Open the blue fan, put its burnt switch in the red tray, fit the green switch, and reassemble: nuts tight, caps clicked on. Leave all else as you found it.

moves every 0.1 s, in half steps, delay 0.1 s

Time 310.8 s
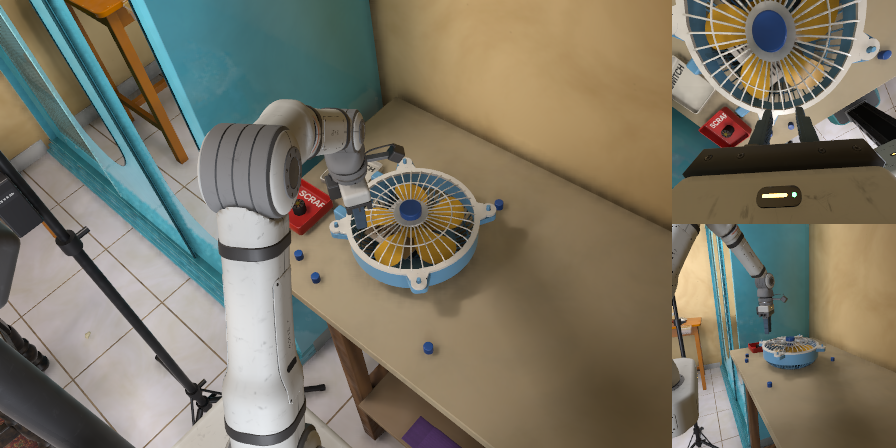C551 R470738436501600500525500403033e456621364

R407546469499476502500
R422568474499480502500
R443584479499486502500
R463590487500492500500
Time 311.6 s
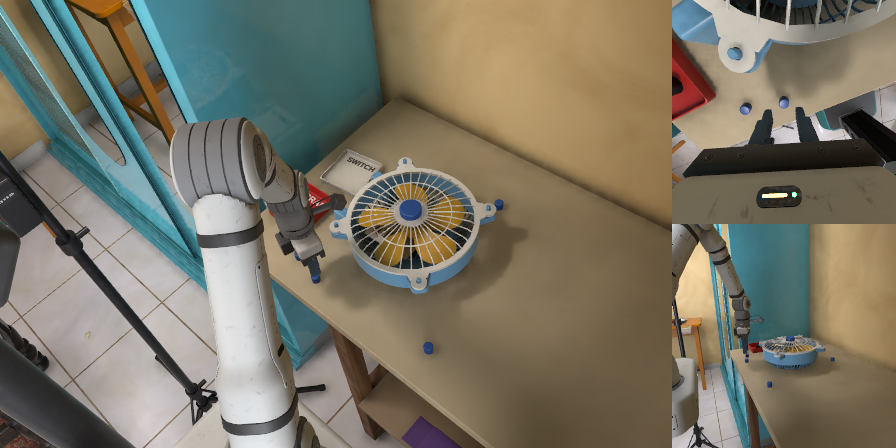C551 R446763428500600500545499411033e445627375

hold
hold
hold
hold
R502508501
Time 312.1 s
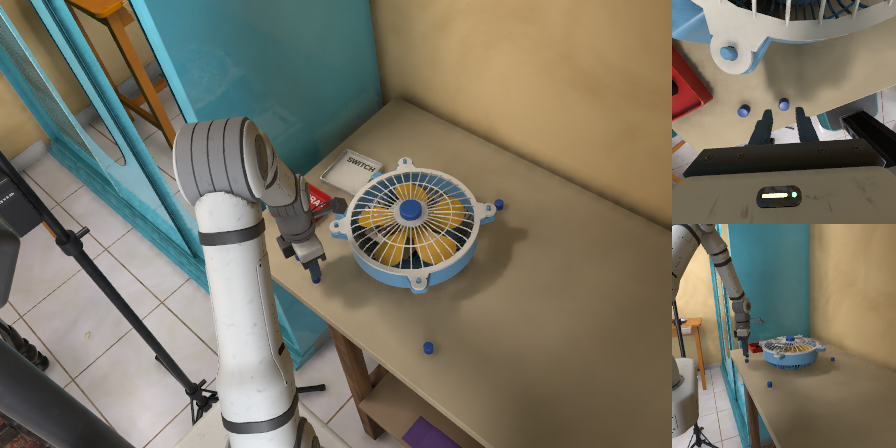C551 R446764428500600500545500411033e445628376

R502520501
R500534500
R500540500
R500536500
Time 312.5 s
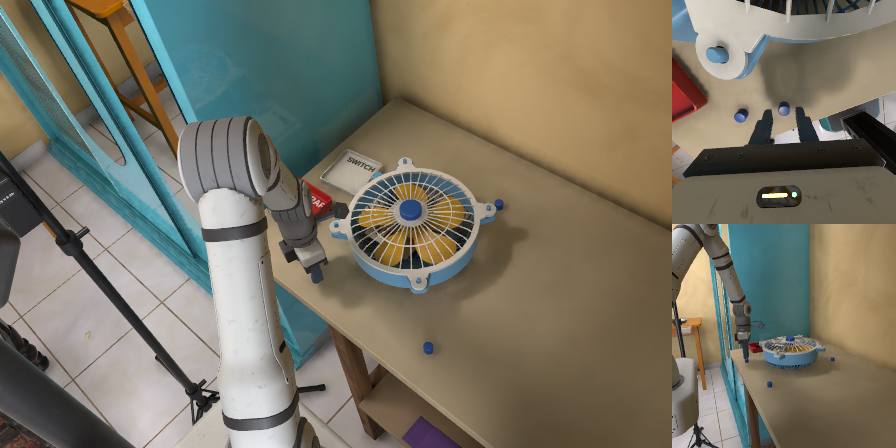C551 R446769428500600500545500411033e446630379

R500526500
R500514500
hold
hold
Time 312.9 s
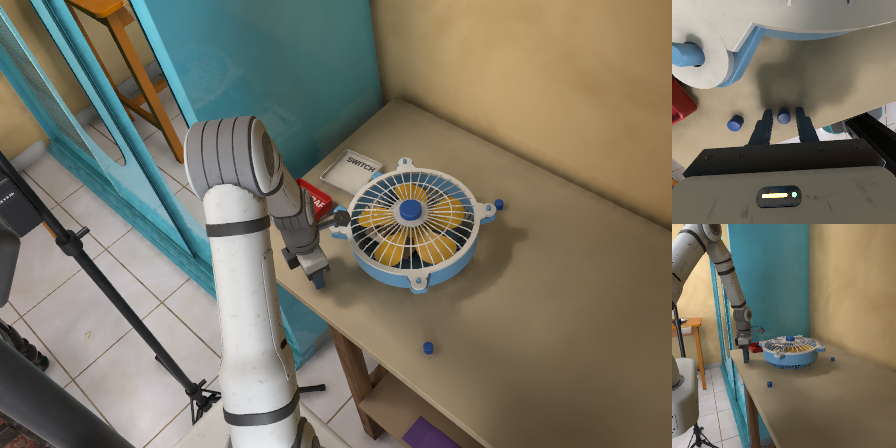C551 R446774428500600500545500411033e445634383

R501498498500500500467
hold
hold
R500500500
hold
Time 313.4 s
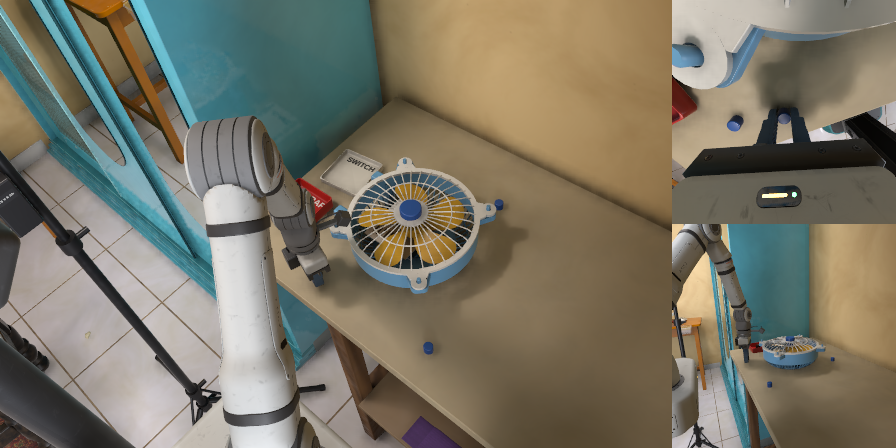C551 R446774428500600500545500411018e446634382

hold
R500498500
R500488500
R500474500
R502450501
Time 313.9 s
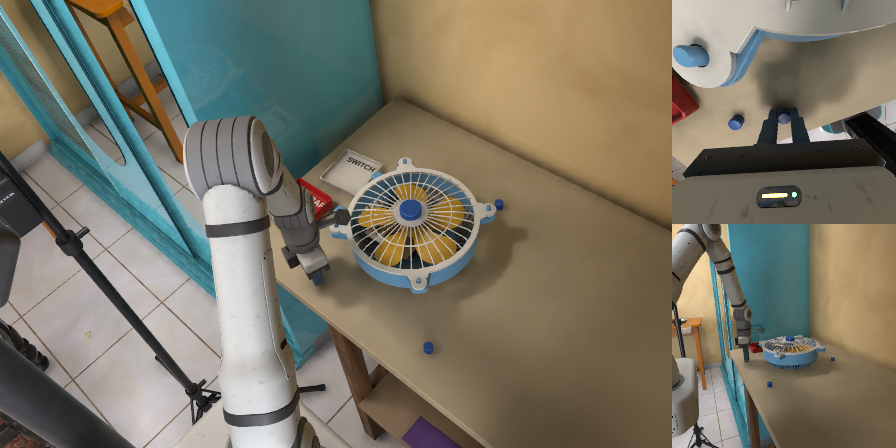C551 R446772428500600500545500411017e446633382

R502428504
R508408510
R515402518
R528408531
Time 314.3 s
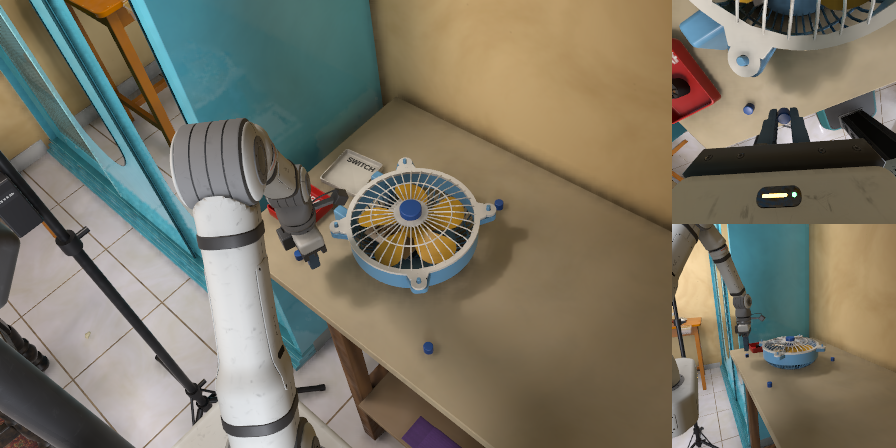C551 R447756429500600500545500411017e446626373

R537420543
R545442553
R547462554
R538482545
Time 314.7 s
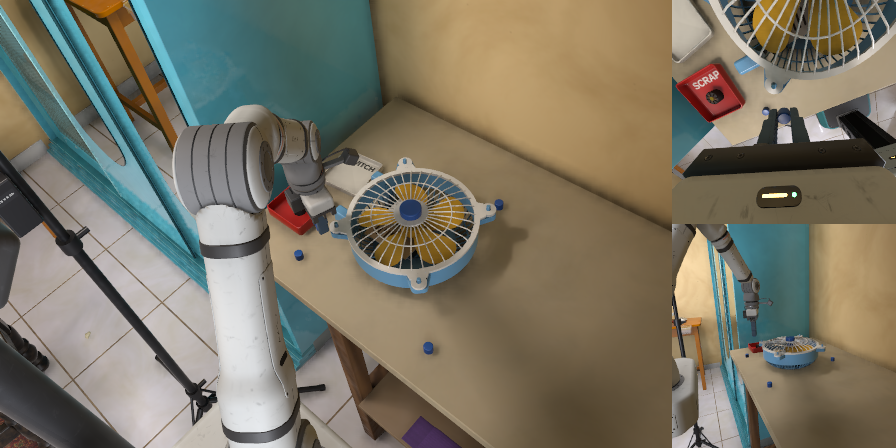C551 R455741439500600500545500411017e449622367

R524494529
R511500513
R503500502
hold
